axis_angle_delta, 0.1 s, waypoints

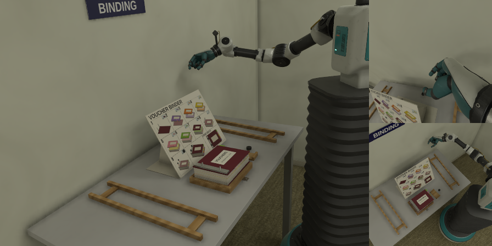R 606 -469 361, 51 66 -55, 79 -62 0, 23, tips 16 20 125, 15 73 125, 7 44 74, -10 40 66, -22 39 60. Base. Camera 750 1204 696, -3 -93 -36, -99 7 -9

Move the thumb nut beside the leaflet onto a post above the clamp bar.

position: 0.1 0.0 0.0; rotation: 0.93 -0.34 -0.15 0.4; gripper: 2.4; thumb: 0.0 0.0 0.0; index: 0.0 0.0 -0.1; middle: 0.0 0.0 0.0; ring: 0.0 0.1 -0.1; little: 0.0 0.0 0.0
base: 0.0 0.0 0.0
